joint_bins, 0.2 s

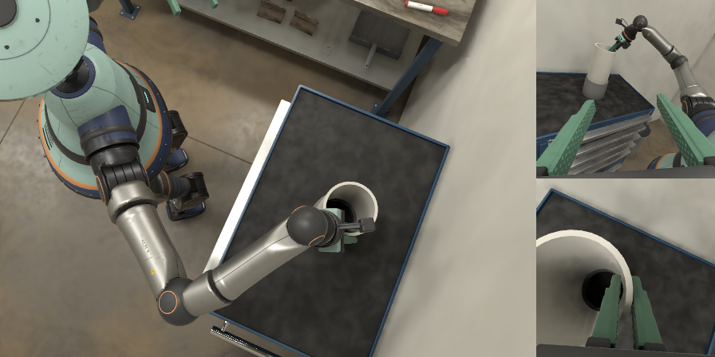R joints -23 107 45 90 -91 85 35, 471 -514 1203, 46 -20 -87, -40 -92 0, 12. L joints 54 33 -8 126 -72 74 21, 333 53 1307, 8 -98 -16, -89 -14 43, 80. Torso joints 388. Camera 281 -492 2145, 7 17 -98, 93 -36 1

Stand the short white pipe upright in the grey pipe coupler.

127 123 125 131 126 124 129 0 128 128 128 128 128 128 128 255 128
